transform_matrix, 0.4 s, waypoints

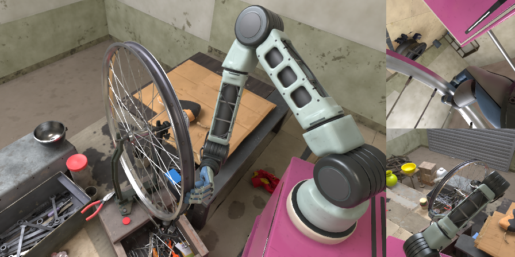R 627 75 628, 52 85 8, -85 52 4, 4, tips 13 27 105, 18 44 105, 3 44 105, -11 43 101, -24 46 92. Camera 494 465 1340, 24 -66 -71, -90 -43 9
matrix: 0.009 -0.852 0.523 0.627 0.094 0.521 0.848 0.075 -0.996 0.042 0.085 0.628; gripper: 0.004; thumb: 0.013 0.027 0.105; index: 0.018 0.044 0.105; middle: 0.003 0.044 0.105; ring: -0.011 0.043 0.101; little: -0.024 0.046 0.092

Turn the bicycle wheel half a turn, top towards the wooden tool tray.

matrix: 0.045 -0.854 0.518 0.628 0.061 0.520 0.852 0.076 -0.997 -0.007 0.076 0.612; gripper: 0.000; thumb: 0.015 0.042 0.100; index: 0.018 0.040 0.103; middle: 0.003 0.043 0.105; ring: -0.011 0.042 0.101; little: -0.023 0.045 0.092
